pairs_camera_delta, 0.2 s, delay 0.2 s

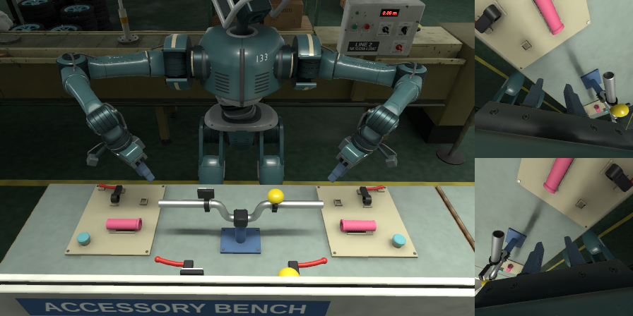R -269 47 973, 34 68 65, -68 -30 67, 42. L 290 49 968, -35 68 65, -69 29 -67, 42. Base. Camera 1654, 0 -76 -65

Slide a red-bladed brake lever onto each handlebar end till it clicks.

R: position x=-49 y=+1 z=+47 rotation rx=-7.5 ry=-15.4 rz=-3.1 | L: position x=+50 y=+1 z=+46 rotation rx=-7.4 ry=+15.6 rz=+3.2 | base forward=+0 left=+0 turn_left=+0.0
